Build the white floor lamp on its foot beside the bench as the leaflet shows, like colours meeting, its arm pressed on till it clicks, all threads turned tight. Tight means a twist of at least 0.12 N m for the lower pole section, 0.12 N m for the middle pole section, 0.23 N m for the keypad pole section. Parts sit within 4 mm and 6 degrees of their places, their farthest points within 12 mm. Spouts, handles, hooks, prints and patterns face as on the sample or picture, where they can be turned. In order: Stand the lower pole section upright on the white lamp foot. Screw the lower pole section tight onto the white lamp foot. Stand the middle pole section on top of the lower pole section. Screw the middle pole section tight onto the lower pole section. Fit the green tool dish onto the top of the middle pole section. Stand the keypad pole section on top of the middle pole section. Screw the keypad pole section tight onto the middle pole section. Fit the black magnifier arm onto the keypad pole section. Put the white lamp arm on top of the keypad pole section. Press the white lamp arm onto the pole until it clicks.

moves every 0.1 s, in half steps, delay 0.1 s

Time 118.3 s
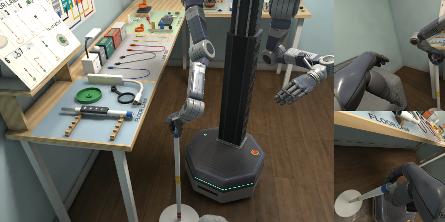C536 R504710494500600501449499586021t511530623i524564625m508569626r490543556l478542551e536633542 L611663488437577493553550568096t515512623i521394624m504394625r487393622l472396602e628656574

R502462501t502486501i500515500m499513499r500496503l501497503
R500442503t503488501i499516500m499514499r500499505l500498505
R497440503i500509500m499506500r500499503l500499503
R490452502i500501500m499499500r500501505l500500502
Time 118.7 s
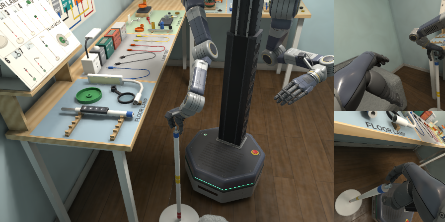C536 R504702494500600500449500586047t513518624i524578625m507581625r490540559l479539554e540635544 L612663488437577493553550568096t515512623i521394624m504394625r487393622l472396602e628656574

R466458506500496500500t501499500i500497500m499496500r500499505l501500502e503498500
R433454509500488500500
R410454513500480500500r500500502
R401464518500474500500r500500501l500500502
